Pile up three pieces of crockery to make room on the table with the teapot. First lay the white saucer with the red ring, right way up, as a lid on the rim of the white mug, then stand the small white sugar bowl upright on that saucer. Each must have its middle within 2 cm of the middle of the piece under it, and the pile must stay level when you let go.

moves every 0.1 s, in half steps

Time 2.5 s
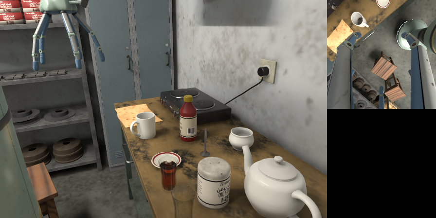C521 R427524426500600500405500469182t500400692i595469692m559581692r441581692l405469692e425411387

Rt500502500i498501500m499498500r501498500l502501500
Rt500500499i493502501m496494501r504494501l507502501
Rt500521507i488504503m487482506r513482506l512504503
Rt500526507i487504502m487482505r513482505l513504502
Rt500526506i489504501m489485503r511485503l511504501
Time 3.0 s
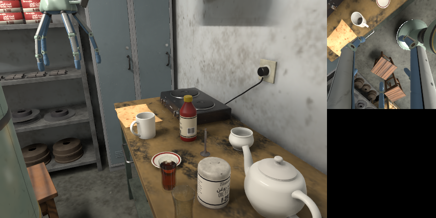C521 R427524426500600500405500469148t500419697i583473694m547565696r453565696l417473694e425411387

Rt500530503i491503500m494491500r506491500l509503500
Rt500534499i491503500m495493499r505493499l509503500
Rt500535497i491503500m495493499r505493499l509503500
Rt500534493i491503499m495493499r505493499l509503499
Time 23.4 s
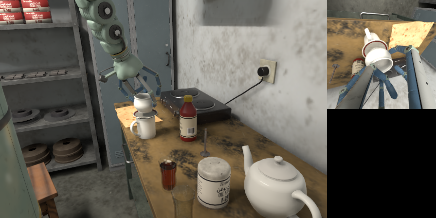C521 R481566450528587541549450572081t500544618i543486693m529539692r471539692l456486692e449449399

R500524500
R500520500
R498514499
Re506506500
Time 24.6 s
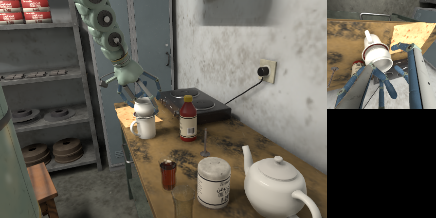C521 R481570450528587541549450571081t500542617i555482694m529539692r471539692l443482693e450452400

Ri504499498l496499498
Ri504499498
hold
Rt500500501
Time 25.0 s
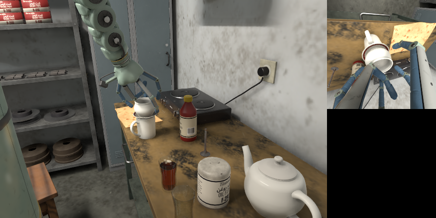C521 R481570450528587541549450571081t500543618i560481691m529539692r471539692l441481691e450453400

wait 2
R500486500t500502503
R500468500
R501444498t500502503
R499426496t500501503
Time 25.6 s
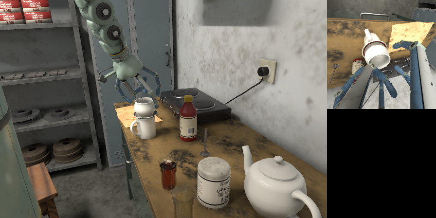C521 R481564449528587541549450572082t500545621i560481691m529539692r471539692l441481691e449447398

R491420487495500503500
R482430476492502506500t500500499
R478440469490502507500t500498498
R474454461487500509500t500498499
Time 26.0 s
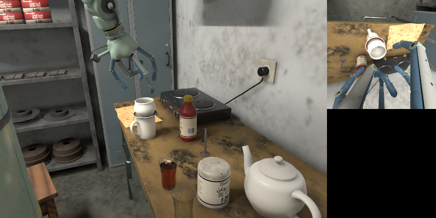C521 R478549444526589537551454573082t500545622i560481691m529539692r471539692l441481691e441433394

R480472469490500507500t500498499
R487488480492500506500t500499498
R493498490t500499497
Rt500499497
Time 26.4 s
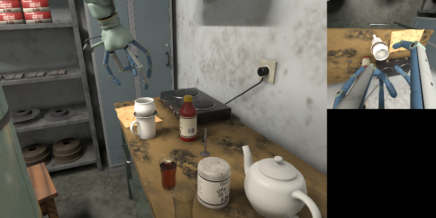C521 R474545439522592532552461576081t500543619i560481691m529539692r471539692l441481691e438428391

Rt500499497
hold
Rt500494521i469510500m489485500r511485500l531510500
Rt500458562i474508500m493490500r507490500l525508500
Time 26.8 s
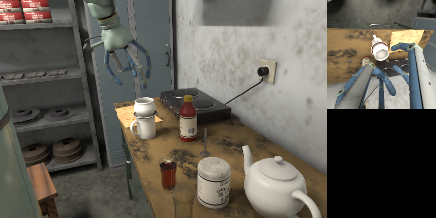C521 R474545439522592532552461576065t500538633i543486692m523531692r477531692l457486692e438428391

Rt500418568i487504499m498498499r502498499l513504499
Rt500433542i508498499m507509499r493509499l492497499
Rt500454513i515495500m509513500r491513500l486495500
Rt500482503i516495500m510514500r490514500l484495500
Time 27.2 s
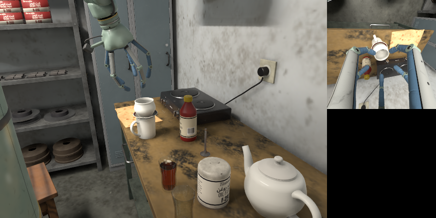C521 R474545439522592532552461576083t500457694i547485691m529540692r471540692l453485691e438428391

Rt500478500i516495500m510514500r490514500l484495500
Rt500477498i516495500m510514500r490514500l483495500
Rt500477499i516495500m510514500r490514500l483495500
Rt500482499i516495500m510514500r490514500l484495500
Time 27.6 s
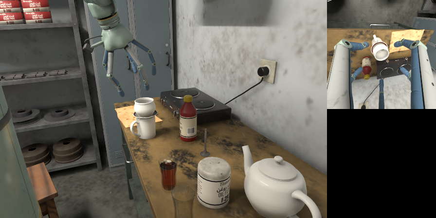C521 R474545439522592532552461576132t500427692i568478692m542558692r458558692l431478692e438428391

Rt500484500i516495500m510514500r490514500l484495500
Rt500486500i516495500m510514500r490514500l484495500
Rt500482500i515495500m510513500r490513500l485495500
Rt500489501i513496500m508511500r492511500l487496500
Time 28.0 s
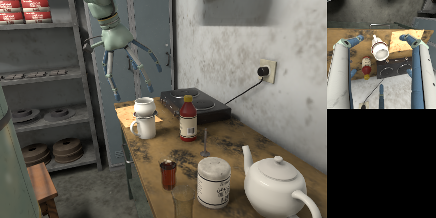C521 R474545439522592532552461576179t500405692i590471692m556577692r444577692l410471692e438428391

Rt500494501i508497500
Rt500496500m501502500r499502500l497499500
Rt500496499
Rt500498499
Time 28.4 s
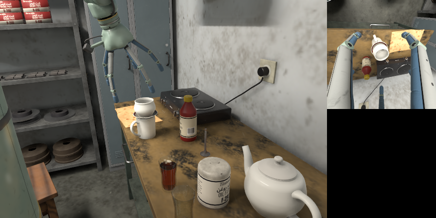C521 R474545439522592532552461576182t500400692i596469692m559581692r441581692l405469692e438428391

hold
hold
hold
hold
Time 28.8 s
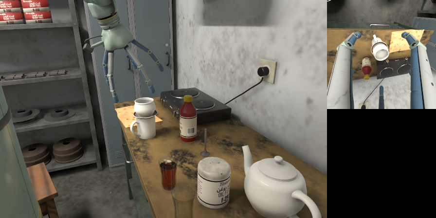C521 R474545439522592532552461576182t500400692i596469692m559581692r441581692l405469692e438428391

hold
hold
hold
hold
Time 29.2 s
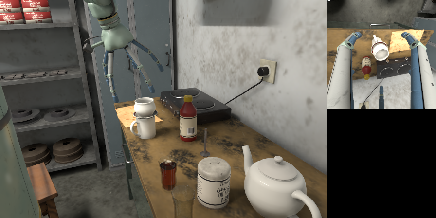C521 R474545439522592532552461576182t500400692i596469692m559581692r441581692l405469692e438428391

done
